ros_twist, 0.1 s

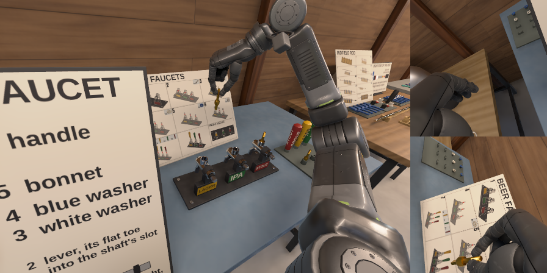R 434 -442 267, 17 -10 -98, 76 65 7, 0, tips 15 38 124, 16 56 125, 7 44 68, -10 41 60, -21 40 54. L 341 268 237, 0 0 -100, -100 0 0, 96, tips 15 12 123, 21 -106 124, 4 -106 125, -13 -107 122, -28 -104 102. Base. Head -45 29. Camera 129 -65 440, 55 -61 -57, -69 -71 10

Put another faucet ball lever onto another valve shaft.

right_twist: {linear: {x: -0.103, y: 0.004, z: -0.061}, angular: {x: -0.19, y: 0.06, z: 0.09}}
right_gripper: {position: 0.000}
right_thumb: {thumb_x: 0.000, thumb_y: 0.000, thumb_z: 0.000}
right_index: {index_x: 0.000, index_y: 0.000, index_z: 0.000}
right_middle: {middle_x: 0.000, middle_y: 0.000, middle_z: 0.000}
right_ring: {ring_x: 0.000, ring_y: 0.000, ring_z: 0.000}
right_little: {little_x: 0.000, little_y: 0.000, little_z: 0.000}
left_twist: {linear: {x: 0.004, y: 0.001, z: -0.001}, angular: {x: 0.00, y: 0.00, z: 0.00}}
left_gripper: {position: 0.096}
left_thumb: {thumb_x: 0.000, thumb_y: 0.000, thumb_z: 0.000}
left_index: {index_x: 0.000, index_y: 0.000, index_z: 0.000}
left_middle: {middle_x: 0.000, middle_y: 0.000, middle_z: 0.000}
left_ring: {ring_x: 0.000, ring_y: 0.000, ring_z: 0.000}
left_little: {little_x: 0.000, little_y: 0.000, little_z: 0.000}
cmd_vel: {linear: {x: 0.000, y: 0.000}, angular: {z: 0.00}}
head: {pan: 0.00, tilt: 0.00}
